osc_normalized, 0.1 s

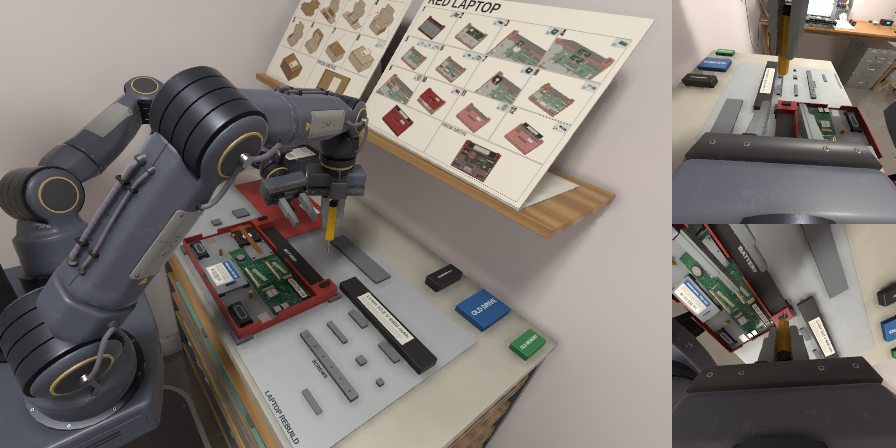R 534 -124 197, 1 0 -100, 90 -44 0, 16. L 528 -30 151, 1 -93 -36, -100 -1 0, 40. Base. Camera 134 -632 620, 53 64 -55, 81 -58 10

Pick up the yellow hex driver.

[-0.059, 0.085, -0.015, 0.007, -0.001, 0.275, 1.00, -0.060, 0.130, -0.040, 0.077, -0.004, 0.004, 1.00, 0.000, 0.000, 0.000]
